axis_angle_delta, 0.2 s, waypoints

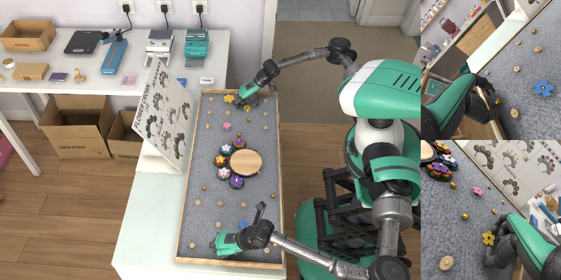R 518 -316 6, 0 1 -100, 97 26 0, 23, tips 16 21 106, 17 74 108, 6 44 74, -10 40 66, -22 39 59. L 557 383 47, -1 0 -100, -99 16 1, 36, tips 15 -21 124, 24 -72 126, 6 -73 125, -10 -41 66, -21 -39 60. Base. Camera 515 883 1190, 10 -64 -76, -99 -9 -5

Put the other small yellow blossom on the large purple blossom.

right position: 0.0 0.0 -0.2; gripper: 2.3; thumb: 0.0 0.0 0.0; index: 0.0 0.0 0.0; middle: 0.0 0.0 0.0; ring: 0.0 0.0 0.0; little: 0.0 0.0 0.0
left position: 0.0 0.0 0.0; thumb: 0.0 0.0 0.0; index: 0.0 0.0 0.0; middle: 0.0 0.1 0.0; little: -0.1 0.0 -0.1
base: 0.0 0.0 0.0
